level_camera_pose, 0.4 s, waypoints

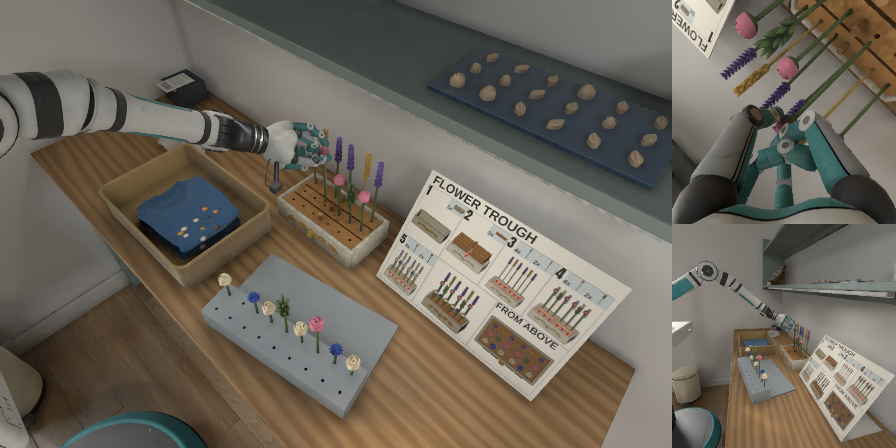R -18 599 733, 85 44 29, -32 -2 95, 25, tips 0 -14 148, -11 3 116, 14 20 146, -13 19 146, 21 7 90. Base. Camera 847, 1 76 65, 100 -2 0
R495650433585544529468498595025t500500500i500500500m500500500r500500500l500500500 B500500500

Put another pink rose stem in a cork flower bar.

R495652433585544529468498595010t500506497i498501496m498497499r502497498l499500503
